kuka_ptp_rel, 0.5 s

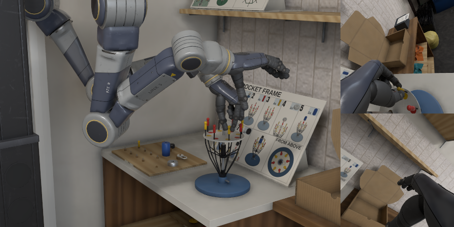R joints -74 15 135 137 45 -78 -46, 380 -360 377, 57 -9 -82, 81 -14 58, 96, tips 15 -12 123, 21 106 124, 4 106 125, -13 107 122, -28 104 102. L joints -38 38 11 67 15 -74 -36, 505 -136 215, 0 -1 -100, -46 89 0, 0, tips 15 -36 125, 16 -57 127, 6 -44 74, -10 -40 66, -22 -39 59. Torso joints 716. Base. Camera -487 -1110 597, 60 76 -24, 78 -62 0

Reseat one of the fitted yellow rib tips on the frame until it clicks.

R: PTP_REL {A1 0.09, A2 0.18, A3 0.28, A4 0.15, A5 0.26, A6 -0.24, A7 -0.23}
L: PTP_REL {A1 -0.05, A2 0.13, A3 -0.12, A4 0.96, A5 -0.12, A6 -0.96, A7 0.43}
L: GRIP(0.4)
L: SET_thumb({thumb_x 2.1, thumb_y -10.5, thumb_z -4.5})
L: SET_index({index_x 2.6, index_y 11.3, index_z -4.9})
L: SET_middle({middle_x -0.3, middle_y -0.1, middle_z -5.1})
L: SET_ring({ring_x 0.0, ring_y -0.1, ring_z -4.8})
L: SET_little({little_x 0.8, little_y -1.0, little_z -2.8})
